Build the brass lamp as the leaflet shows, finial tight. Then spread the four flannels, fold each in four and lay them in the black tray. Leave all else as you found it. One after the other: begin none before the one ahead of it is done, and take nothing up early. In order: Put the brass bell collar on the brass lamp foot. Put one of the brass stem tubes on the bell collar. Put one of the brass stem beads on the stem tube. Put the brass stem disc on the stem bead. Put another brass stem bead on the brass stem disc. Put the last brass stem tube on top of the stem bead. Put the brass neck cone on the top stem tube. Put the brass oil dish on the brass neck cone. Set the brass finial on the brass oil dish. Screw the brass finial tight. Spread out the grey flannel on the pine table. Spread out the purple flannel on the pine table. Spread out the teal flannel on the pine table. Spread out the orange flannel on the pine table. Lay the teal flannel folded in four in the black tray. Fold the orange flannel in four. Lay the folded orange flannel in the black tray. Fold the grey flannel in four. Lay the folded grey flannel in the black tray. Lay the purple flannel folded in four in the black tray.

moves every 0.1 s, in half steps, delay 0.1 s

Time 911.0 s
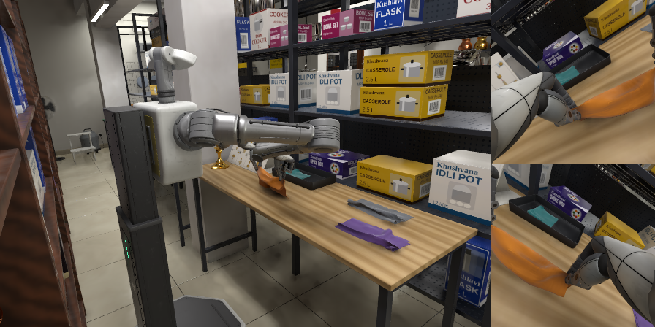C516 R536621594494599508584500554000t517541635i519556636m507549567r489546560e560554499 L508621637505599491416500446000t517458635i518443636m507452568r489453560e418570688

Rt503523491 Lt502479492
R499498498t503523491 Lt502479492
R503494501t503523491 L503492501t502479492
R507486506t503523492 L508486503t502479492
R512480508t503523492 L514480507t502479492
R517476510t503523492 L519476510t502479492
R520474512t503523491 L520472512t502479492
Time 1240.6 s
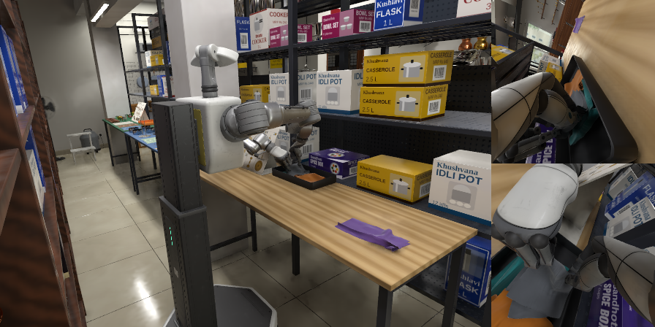C516 R569635690518598490453517587000t517540635i518555636m507548568r489547560e564549593 L554639679550585514447517583000t516462635i518445635m507451568r489453560e443557713

R499498496t502522492 Lt503475491
Rt502522492 Lt503475491
Rt502522492 Lt503475491
Rt502522492 Lt503475491
Rt502522492 Lt503475491
Rt502522492 Lt503475491
Rt502522492 Lt503475491
Rt502522492 Lt503475491
Rt502522492 Lt503475491
Rt502522492 Lt503475491
Rt502522492 Lt503475491
Rt502522492 Lt503475491
Rt502522492 Lt503475491
Rt502522492 Lt503475491
Rt502522492 Lt503475491
Rt502522492 Lt503475491
Rt502522492 Lt503475491
Rt502522492 Lt503475491
Rt502522492 Lt503475491
Rt502522492 Lt503475491
Rt502522492 Lt503475491
Rt502522492 Lt503475491
Rt502522492 Lt503475491
Rt502522492 Lt503475491
Rt502522492 Lt503475491
Rt502522492 Lt503475491
Rt502522492 Lt503475491
Rt502522492 Lt503475491
Rt502522492 Lt503475491
Rt502522492 Lt503475491
Rt502522492 Lt503475491
Rt502522492 Lt503475491
Rt502522492 Lt503475491
Rt502522492 Lt503475491
Rt502522492 Lt503475491
Rt502522492 Lt503475491
Rt502522492 Lt503475491
Rt502522492 Lt503475491
Rt502522492 Lt503475491
Rt502522492 Lt503475491
Rt502522492 Lt503475491
Rt502522492 Lt503475491
Rt502522492 Lt503475491
Rt502522492 Lt503475491
Rt502522492 Lt503475491
Rt502522492 Lt503475491
Rt502522492 Lt503475491
Rt502522492 Lt503475491
Rt502522492 Lt503475491
R497498497t502516494i503484493m500500502r500499502 L499498498t502481493i503516493m500500502r500501502
R497496499503500501500t500502498i500501499m500499506r500498505 L497498499503500501500t500495497i500498499m500501506r500503506
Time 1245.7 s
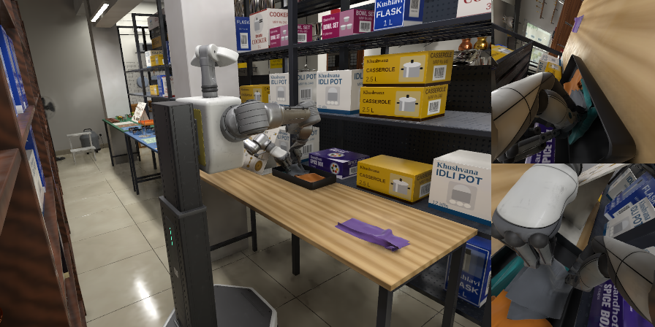C516 R569635690518598490453517587000t517540635i519556636m507548568r489547560e564549593 L554639679550585514447517583000t516462635i518445636m507451568r489453561e443556713

R496496500503500503500t498490499i497516500m500499511r500496508 L496498501505500502500t499508499i498482501m500502511r500501507
R496496500505500502500t498487500i496518500r500499507 L495498504505500502500t498512499i498482499m500502508r500503508
R494498500506500504500t498486501i497517500m500500506r500499506 L495498504506500504500t498513500i499483499r500501506
R494498502506500504500t499494501i499507500r500500504 L494498502506500504500t499506500i500494499m500500502
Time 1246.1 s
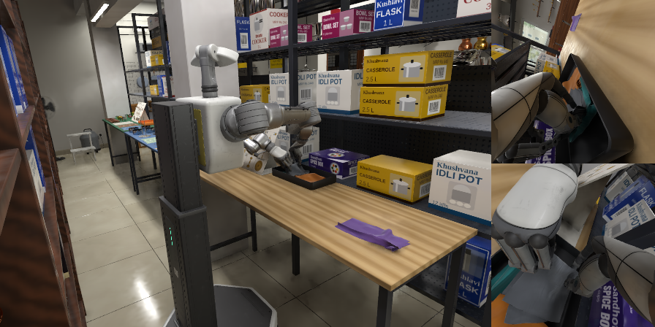C516 R568635691515599493453513587015t515529634i516572636m507547579r489544569e564550592 L553639680548586517447513584015t515471634i516427635m507454578r489457570e444554713

R494498502508500503500 L494498502506500504500t500501500
R494496502507500502500i500499500 L495498504506500504500i500501501
R496496500505500502500 L497496503505500502500
R497496499505500502500 L496498501503500503500
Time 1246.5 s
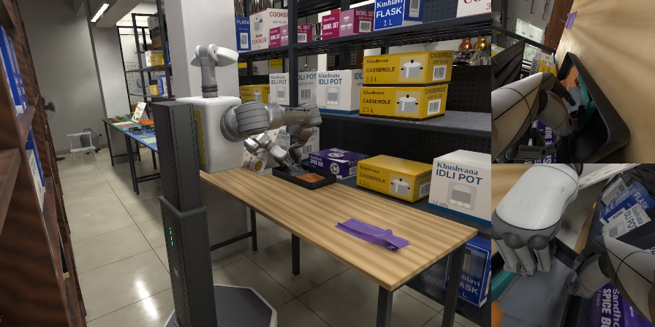C516 R568635693513599498452508588017t515527635i516574636m507547580r489544571e565551591 L552639681546586521447508584017t515473634i517425636m507454580r489456571e445551713

hold
hold
hold
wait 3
R496496495
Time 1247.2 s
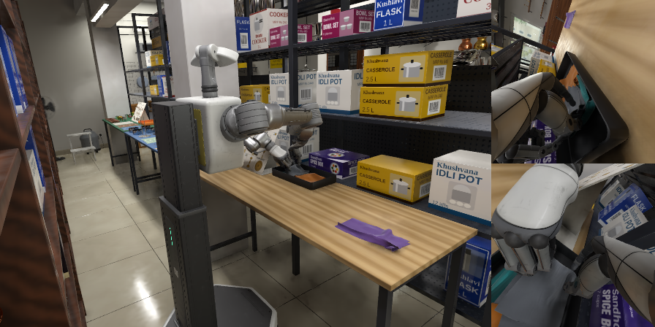C516 R568635693513599499452507588017t515527635i516574636m507547580r489544571e566551591 L552639682545587521447507584017t515472634i517426636m507454580r489456571e446550713

hold
hold
R497496499503500501500 L496498501504500500500
R494494502508500503500 L495496504508500503500
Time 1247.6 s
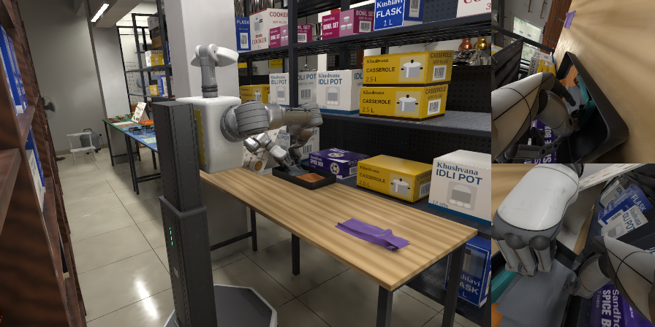C516 R567634693512599500452506588017t515527635i516574636m507547580r489544571e566551591 L551639682545586522447506584017t515472634i517426636m507454580r489456571e446550713

R491494506511500506500 L492496507511500506500
R490496508514500507500 L491494510514500509500
R488496509516500509500e502516495 L491494510514500509500
R488492509516500507500e502512495 L491494510514498509500
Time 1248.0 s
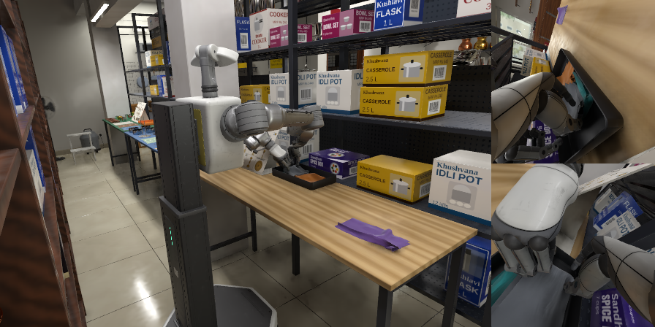C516 R565634696507599509452495588017t515527635i516574636m507547580r489544572e568553589 L550638685540586530447495585017t515472634i517426636m507454580r489456571e449544713

R490486506511500506500 L491490510512498508500
R493482503509500505500 L491482506507500506500
R494478500 L492476501
R492472497 L495474498
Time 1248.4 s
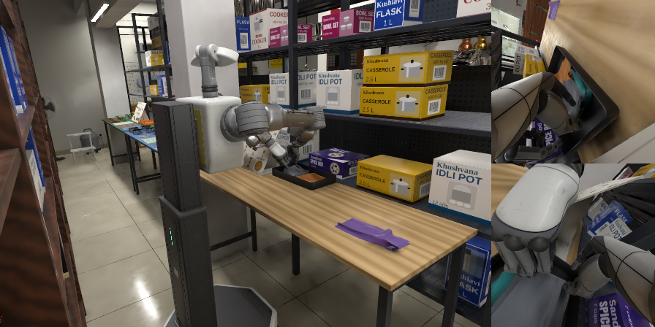C516 R564631698503599516453488587017t515527635i516574636m507547580r489544572e569553587 L548635687537586535447488584017t515472634i517426636m507454580r489456571e450537713

R493470494 L494472496
R495470493 L495472493
R498474490 L500474489
R502478482497500499500 L504478483
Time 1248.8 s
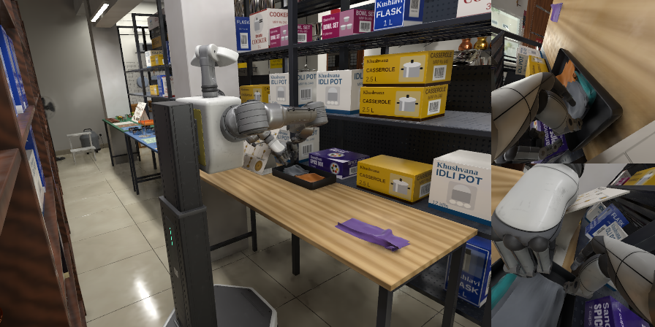C516 R563625697504599516452488587017t515527635i516574636m507547580r489544572e571548586 L547630686537586535447488584017t515472634i517426636m507454580r489456571e449532713

R505478479 L505480481499500498500
R504478477497500499500 L505480479
R504480477497500499500 L504480477497500499500
R506480476e509478490 L506480476497500497500e508494499
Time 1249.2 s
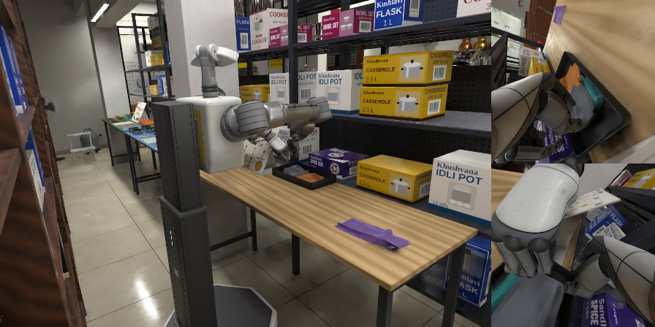C516 R564621693505599514453490587017t515527635i516574636m507547580r489544572e574542583 L548626682537586534446490584017t515472634i517426636m507454580r489456571e450530713

R504480477497500499500e507476491 L506480478e508494499
R504480477 L506480478497500499500e508494499
R504480477497500499500 L506482476e508496499
R506478476497500499500 L506480476497500499500
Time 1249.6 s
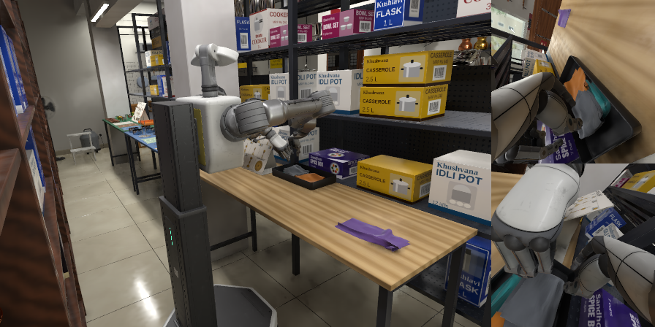C516 R566617689506599512453492588017t515527635i516574636m507547580r489544572e577536580 L550622678538586533446492584017t515472634i517426636m507454580r489456571e451529712

R504480477497500499500 L506480476
R504480477497500499500 L505480479497500499500
R503484480497500499500 L504484483
R503488486497500499500 L504488488499500498500
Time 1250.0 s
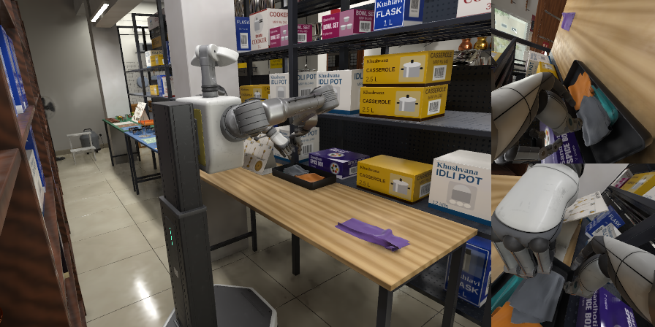C516 R567614685506599510452494588017t515527635i516574636m507547580r489544572e579531577 L551618674539587531446494584017t515472634i517426636m507454580r489456571e452528712

R501492491 L501494491
hold
hold
hold
B500498500
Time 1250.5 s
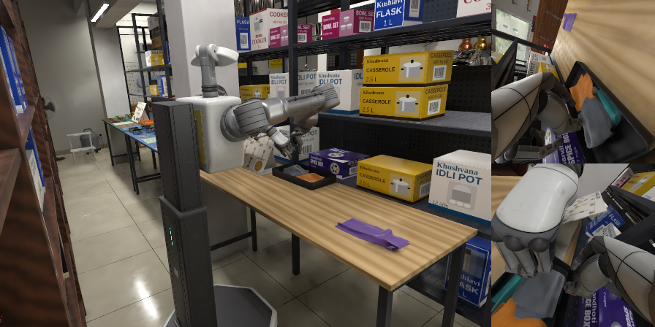C516 R567613684507599510452495588017t515527635i516574636m507547580r489544572e579531576 L551617673540586531446494584017t515472634i517426636m507454580r489456571e451528712

B498493500
R500498496 B496486500
B494478500
B493470501
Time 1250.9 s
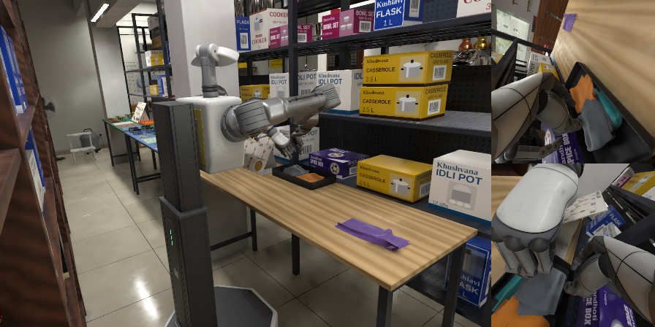C516 R568613680507599509452495588017t515527635i516574636m507547580r489544572e581531570 L553618669540586531446495584017t515472634i517426636m507454580r489456571e453528707

L502496493500500500500 B491463501
B489457500
B488451500
B487446501
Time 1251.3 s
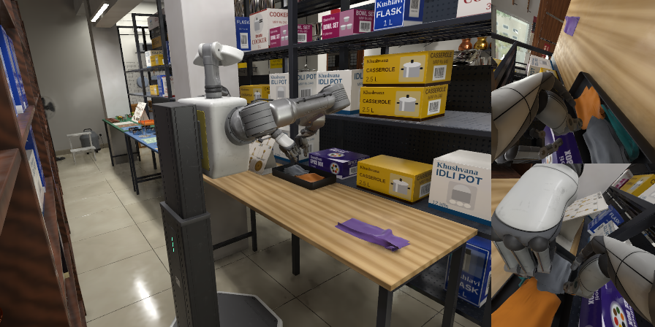C516 R574613663507599509452495588017t515527635i516574636m507547580r489544572e587531552 L559617652540586531446495584017t515472634i517426636m507454580r489456571e459528688

B486442501
B485438500
B484436500
B483433501
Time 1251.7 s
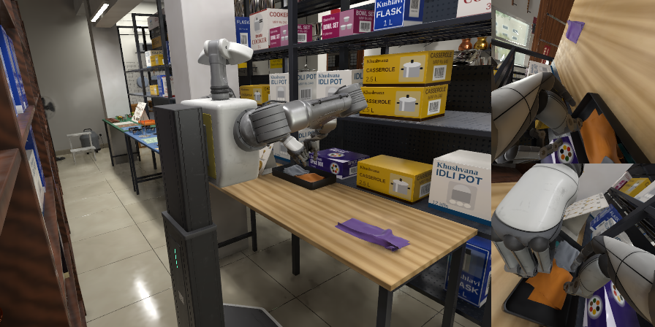C516 R583613638507599509452495588017t515527635i516574636m507547580r489544572e596531527 L567617627540586531446495584017t515472634i517426636m507454580r489456571e468528662

B483432501
B483432501
B483432500
B484434500
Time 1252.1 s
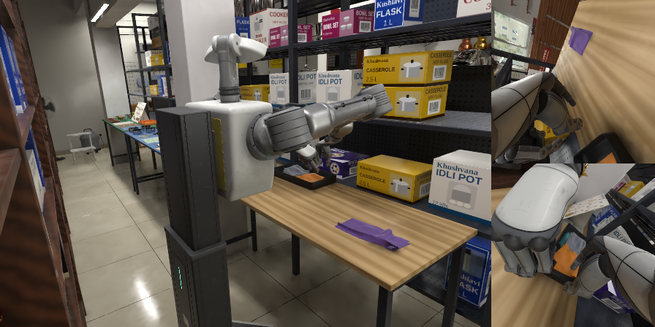C516 R592613609506599510452495587017t515527635i516574636m507547580r489544572e606531498 L577617598540586531446495584017t515472634i517426636m507454580r489456571e477528633

B484436501
B485440501
B486443500
B487448500
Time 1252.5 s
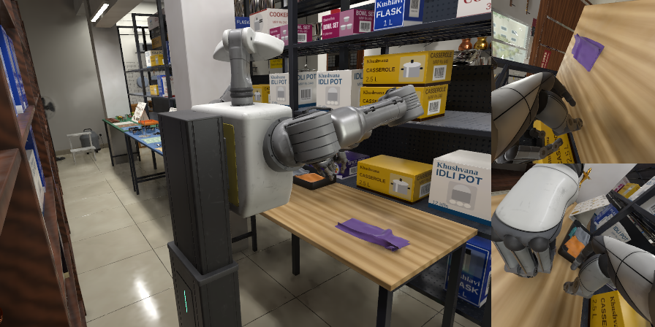C516 R601613582506599510452495587017t515527635i516574636m507547580r489544572e615531472 L586617571539586531446495584017t515472634i517426636m507454580r489456571e486528607

B488454501
B490460501
B492467500
B494473500
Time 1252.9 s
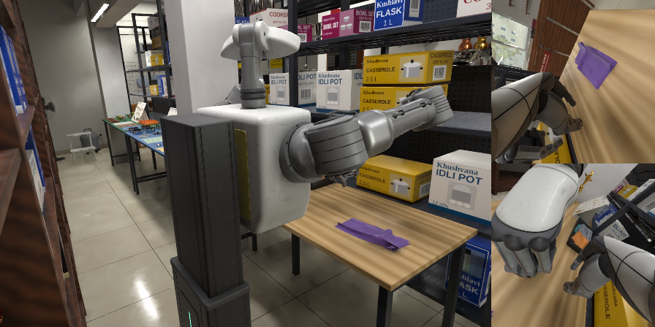C516 R607613563506599510452494587017t515527635i516574636m507547580r489544572e621531454 L592617552539586531445495584017t515472634i517426636m507454580r489456571e492528589

B495481500
B497488500
R496498500
hold
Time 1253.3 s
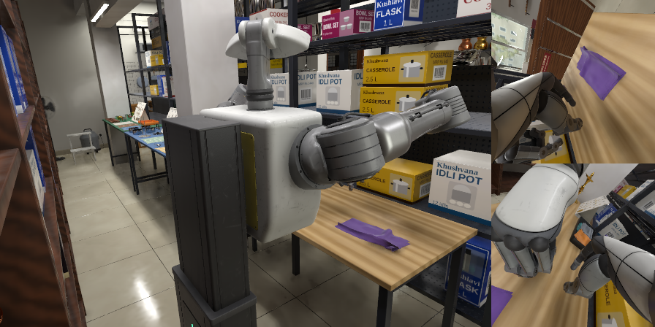C516 R610613556506599510452494587017t515527635i516574636m507547580r489544572e623531449 L595617545539586531445495584017t515472634i517426636m507454580r489456571e494528583

hold
hold
hold
hold
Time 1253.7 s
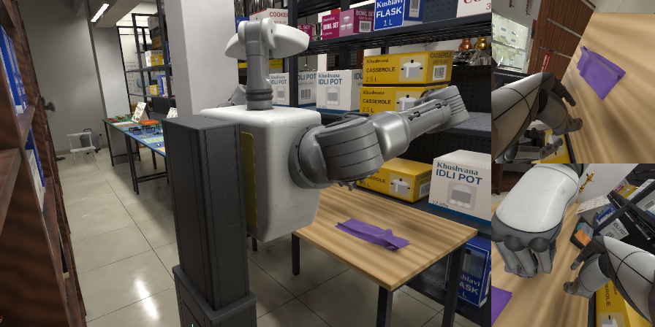C516 R610613557506599509452495587017t515527635i516574636m507547580r489544572e623531449 L594618546539587531445495584017t515472634i517426636m507454580r489456571e494528584

hold
hold
R500498494t500501500i500499500 L499500496t500501500
R505502481499500503500t499498500i500503500 L500502485498500501500t500503500i500498500
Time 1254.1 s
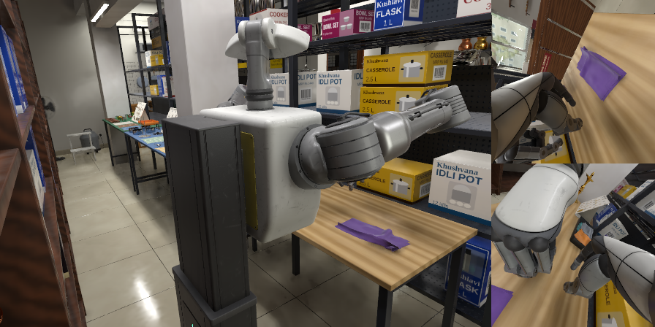C516 R610613556506599510452495587017t515527635i516574636m507547580r489544572e623531448 L595617545539586531445495584017t515472634i517426636m507454580r489456571e494528584

R512506465496500506500t499494500i500506500 L501506470497500503500
R522510446495500509500t498491500i500510500 L501514452497500503500
R527514433493498509500t499492499 L502518441495500504500
R528516429492498512500e530526451 L503520437493500505500
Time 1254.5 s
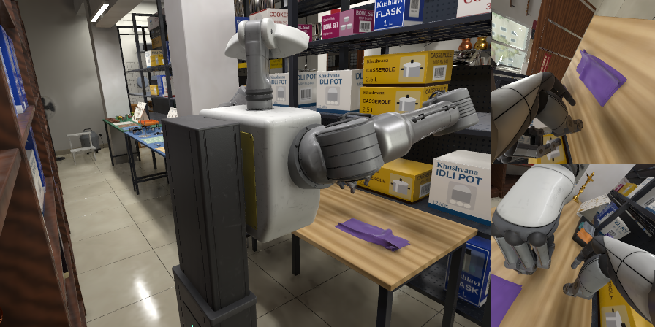C516 R613615548502600507452495587027t514521635i516581636m507547580r489544572e629534440 L595620538538588529446496584020t514475634i517424636m507453580r489456571e498532583

R527518427490498513500e527524453 L501520437493502505500
R530518428490498513500 L501520437493502505500
R528516429490498513500 L501520437493500505500
R530518428489500511500 L501520437493500505500
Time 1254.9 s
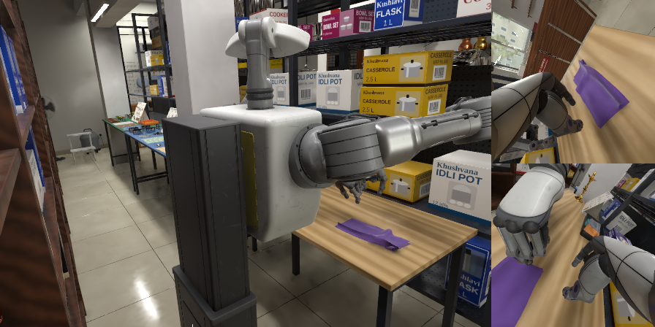C516 R620619532493600500451497587032t513518634i516584636m507547580r489544572e635539428 L595625524534591524446498584021t514475634i517424636m507453580r489456571e506540582

R530518428491500510500e518524454 L503518437493500505500
R530518428490498513500 L501520437493500505500
R528516429490498513500 L501520437493500503500
R529514431490498513500e510522460 L504518438493502503500
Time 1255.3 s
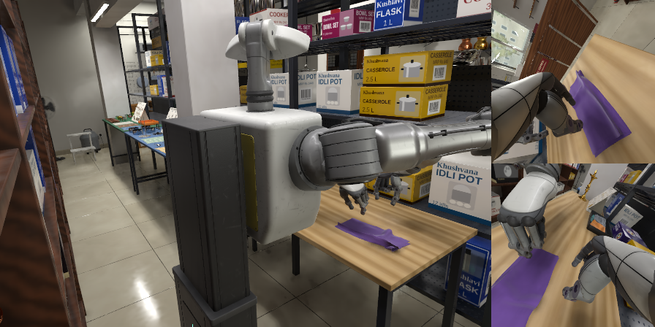C516 R626623517484599493450498587032t513518634i516584636m507547580r489544572e639543417 L596630511530593519446500584021t514475634i517424636m507453580r489456571e513548580

R527516431492498512500e508516465 L500520440493502505500
R523514444493498509500e505518474 L500516451495500504500
R516512459494500507500 L501512463
R507504480 L500504483498500501500
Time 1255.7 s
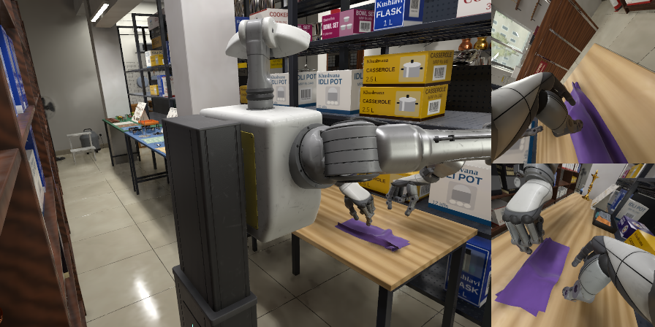C516 R631627503477596488450499586032t513518634i516584636m507547580r489544572e641546410 L596634499528595515446502584021t514475634i517424636m507453580r489456571e520555577

R500498494498500501500 L498500494
hold
hold
hold
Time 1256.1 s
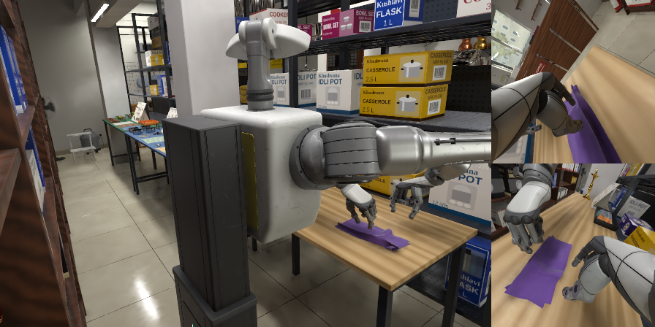C516 R632627502476596486450500586032t513518634i516584636m507547580r489544572e641546409 L596634497527595515446502584021t514475634i517424636m507453580r489456571e520555576

hold
R500498500 L498498501
R499500503
R498500501
hold
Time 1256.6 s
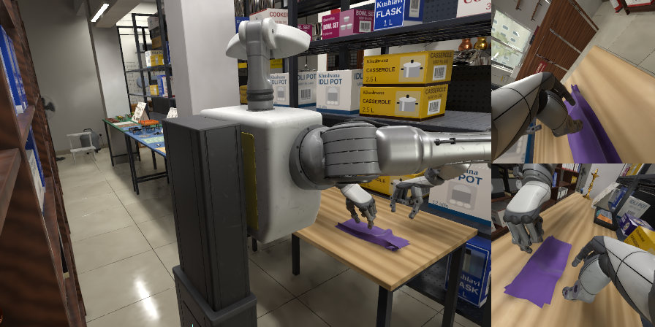C516 R632628502476596486450500586032t513518634i516584636m507547580r489544572e641547410 L596634498527595515446502584021t514475634i517424636m507453580r489456571e520555577

hold
L497504499
L497510497500498500500
L493516494500496500500
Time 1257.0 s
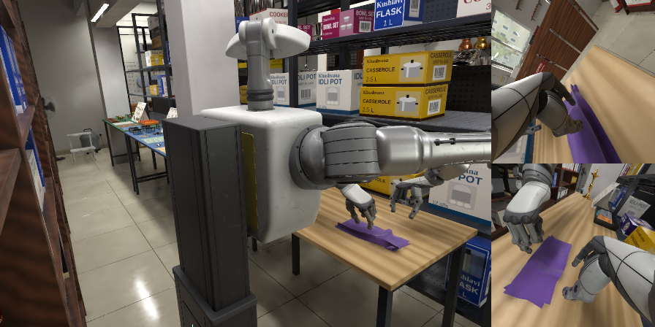C516 R632628502476596486450500586032t513518634i516584636m507547580r489544572e641547410 L596636498527595515446503584021t514475634i517424636m507453580r489456571e520557576

L493520494500494500500
L495520493500494500500
L496520495500496500500
L500522500
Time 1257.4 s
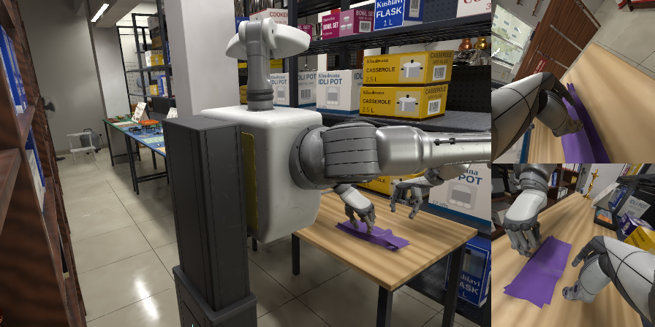C516 R632628502476596486450500586032t513518634i516584636m507547580r489544572e641547410 L595640497526595516443502582021t514475634i517424636m507453580r489456571e519563576

L503522501
L503522503
L503520503
L505516502
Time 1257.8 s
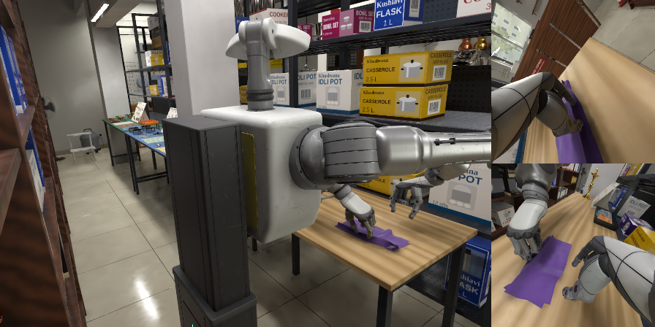C516 R632628502476596486450500586032t513518634i516584636m507547580r489544572e641547410 L596645498526595516443502582021t514475634i517424636m507453580r489456571e518567575

L504510500
L500506500
Li499499500
hold
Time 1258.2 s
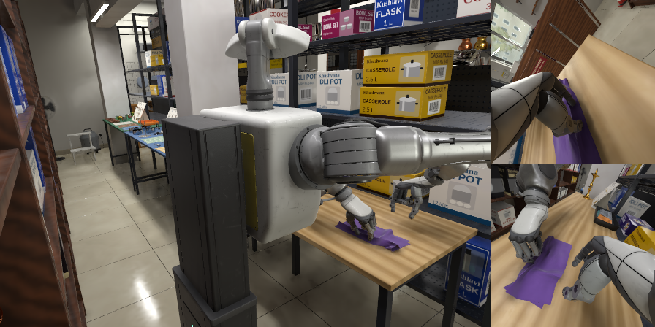C516 R632628502476596486450500586032t513518634i516584636m507547580r489544572e641547410 L597646498527595516443503582021t514476634i517424636m507453580r489456571e519568574

L500504500500498500500
hold
Li500499500
L498504501t500499501i500502500
L495504504t501496500i500505500
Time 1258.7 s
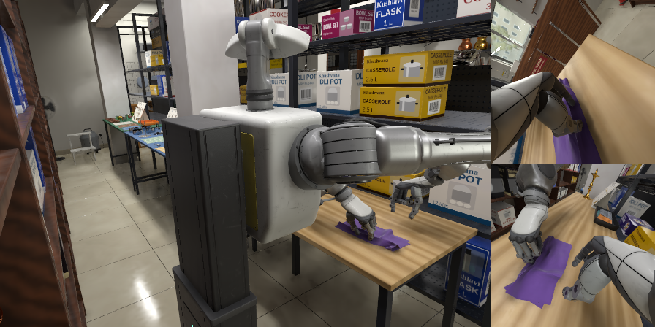C516 R632628502476596486450500586032t513518634i516584636m507547580r489544572e641547410 L597646498526595516442502581021t514475634i516424635m507453580r489456571e519568574

L494504507
L494504507t501495500i500506500
L494504507i500506500
L493504505i501506500
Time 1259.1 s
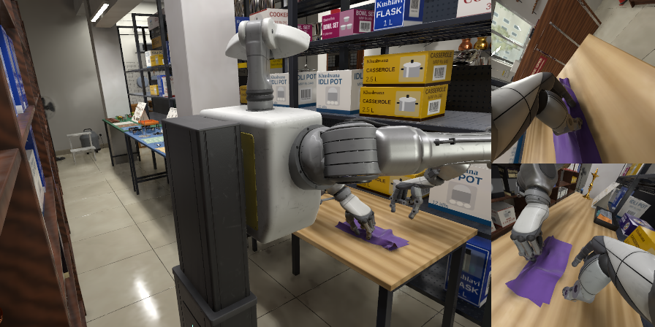C516 R632628502476596486450500586032t513518634i516584636m507547580r489544572e641547410 L596646499527595516442502581012t515470634i516429636m507453580r489456571e517567575

L493504505t501497501i501507500
L493504505t500497500i501507499e499494503
L491504506t501497500i501508499
L491506506t501496500i501507499
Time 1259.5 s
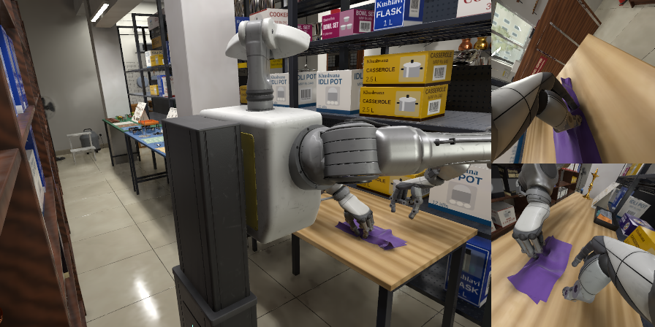C516 R632628502476596486450500586032t513518634i516584636m507547580r489544572e641547410 L595646500527595516442503582004t516465634i517437636m507453580r489456571e516566576

L491504506500500500500
Lt500498501i500505500
Lt500497500i500505500
Lt501497501i501506500
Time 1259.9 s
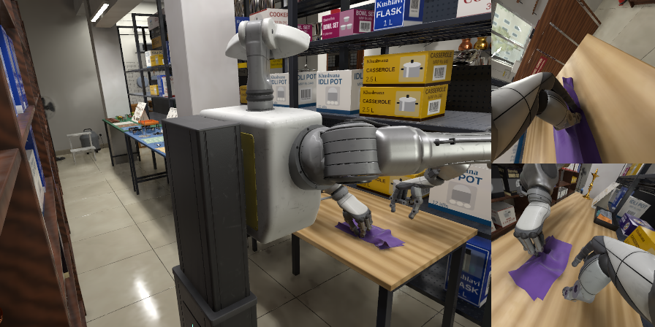C516 R632628502476596486450500586032t513518634i516584636m507547580r489544572e641547410 L595646501527595516442503582000t517461634i517440636m507453580r489456571e515566576

Lt501495500i501507498
Lt501495500i501508498
L498506501t501496499i501503499
Lt501489497i502511497m500500499r500500499
Lt502482494i503518493m500500497r500500497
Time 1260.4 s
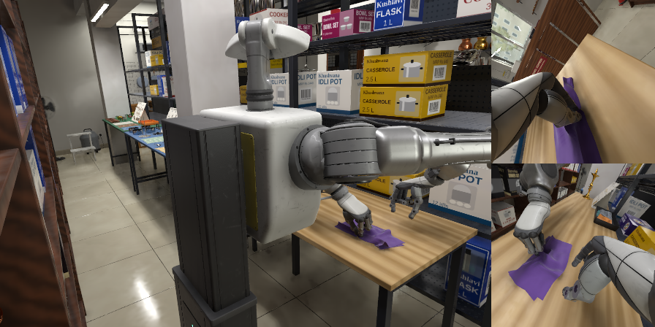C516 R632628502476596486450500586032t513518634i516584636m507547580r489544572e641547410 L595646501527595516442503582000t517460635i518443636m507453580r489456571e515566576

L498504501t503477491i504523490m500500496
L498498501t502477491r500500497
L499490498t502478491m500500497r500500497
L499478496t502481493i504520492m500500497r500500497
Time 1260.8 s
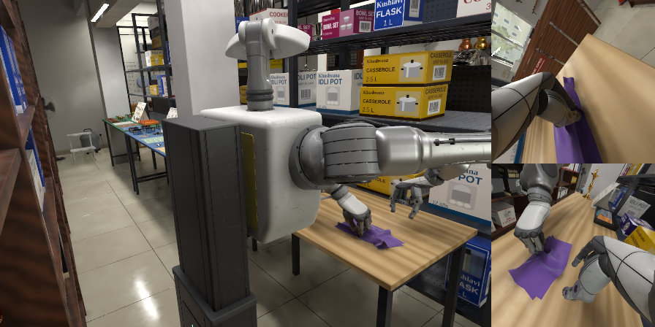C516 R632628502476596486450500586032t513518634i516584636m507547580r489544572e641547410 L595646501527595516442502582000t517460635i518443636m507453575r489456567e515565576

L500472496t501487496i502514495m500500497r500500497
L504472494t501489497i502512496m500500497r500499497
L506474493t501489497m500500497r500499497
L507474495t501488496m500500497r500499497
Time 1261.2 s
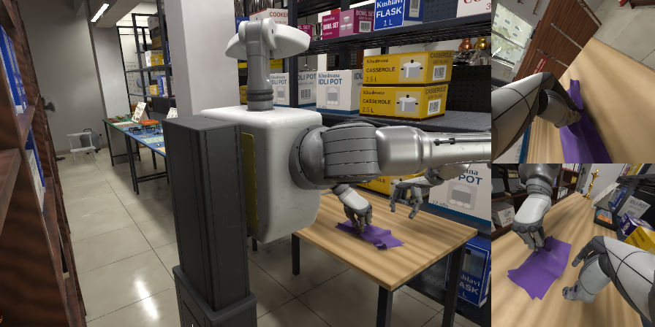C516 R632628502476596486450500586032t513518634i516584636m507547580r489544572e641547410 L596640500527595516442503582000t517461635i518444636m507453572r489455563e517561577

L504474494t501488496m500499497
L504472494t501488496r500499498
L504472494t501488496m500499498
L506474493t501488496m500499499r500499499
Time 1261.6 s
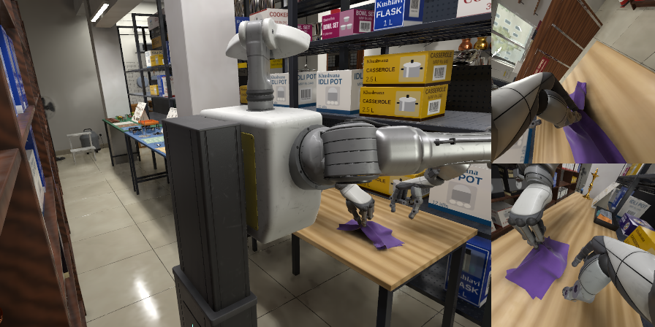C516 R632628502476596486450500586032t513518634i516584636m507547580r489544572e641547410 L597634499527595516442503582000t517461635i518444636m507452568r489454561e519556577

L504476494t501488496
L503482497t501488496
L501488497t501488496
L499494498t501488496
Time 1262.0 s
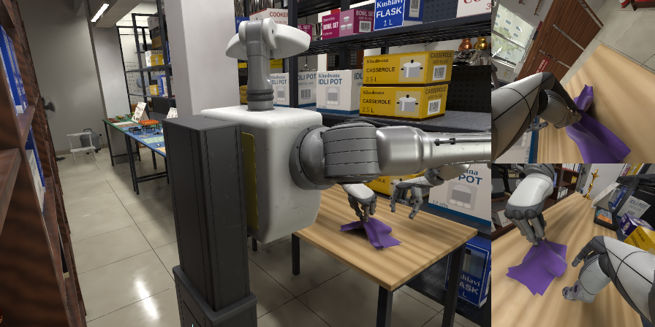C516 R632628502476596486450500586032t513518634i516584636m507547580r489544572e641547410 L598630499527595516442503582000t517461635i518444636m507452568r489454560e520553577

Lt501488496
Lt501487497
Lt501487497
R494498502t499497500i500503500 Lt501487496
R490500506498500501500t499494500i500506500 Lt501488496
R481500512497500503500 Lt501488496
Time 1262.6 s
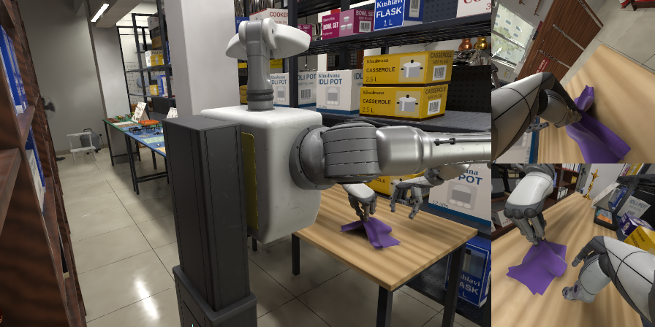C516 R631628503476596486450500586034t513516634i516585636m507547580r489544572e641547411 L598630499527595516442503582000t517461635i518444636m507452568r489454560e520553577

R475502518496500506500 Lt501488496
R472502522496500506500 Lt501487496
R470502523496500506500 Lt501487496
R471504520498500505500e490512530 Lt501487496
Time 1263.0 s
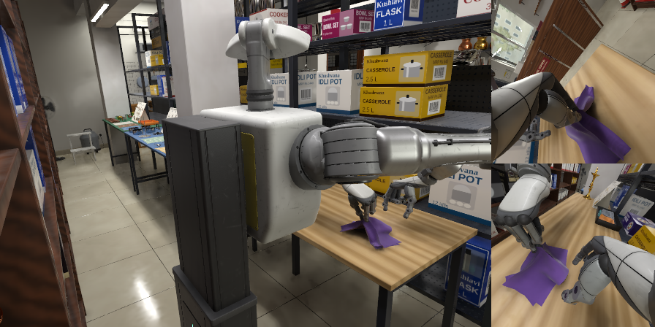C516 R626628507472594483450500586040t512512634i516590636m507547580r489544572e639549416 L598630499527595516442503581000t517461635i518444636m507452568r489454560e520553577

R472508515498500505500e490512530 Lt501488496
R476512510498500505500e491512521 Lt501488496
R477518503 Lt501487496
R479524495 Lt501487496
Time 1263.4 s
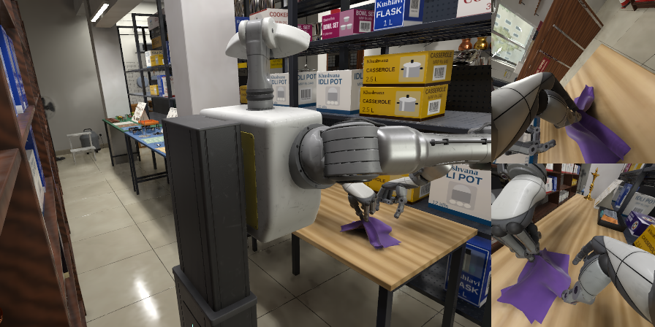C516 R621631510468593481450500586040t512512634i516590636m507547580r489544572e638551420 L598630499527595516442503582000t517461635i518444636m507452568r489454560e520553577

R479528491 Lt501487496
R481530490500500500500 Lt501487496
R483530490 Lt501487496
R483526490 L499498498t501487496
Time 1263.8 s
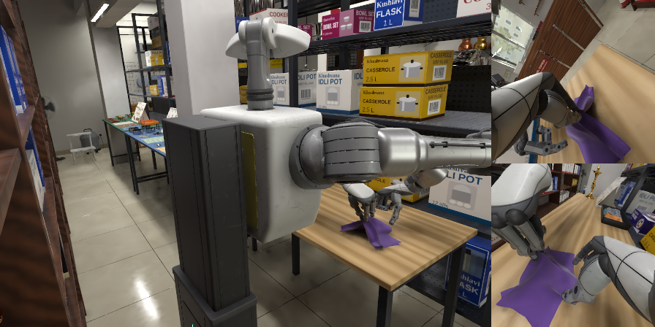C516 R617637509468593481450500586040t512512634i516590636m507547580r489544572e637555420 L598630499527595516442503582000t517461635i518444636m507452568r489454560e520553577

R486518493 Lt501487496
R491510495 Lt501487496
R496504495 Lt501487496
Lt501487496
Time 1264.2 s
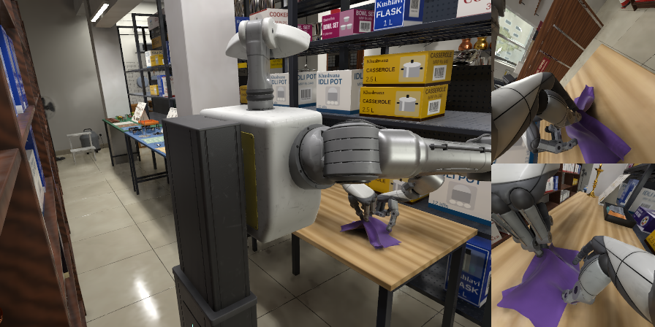C516 R614641508468593481450500586040t512512634i516590636m507547580r489544572e637556419 L598630499527595516442503581000t517461635i518444636m507452568r489454560e520553577

Lt501487496
Lt501487496
R496498500t501505500i500497500 Lt501487496
R491498499t501506500i500495500 Lt501487496
R490498497 Lt501487496
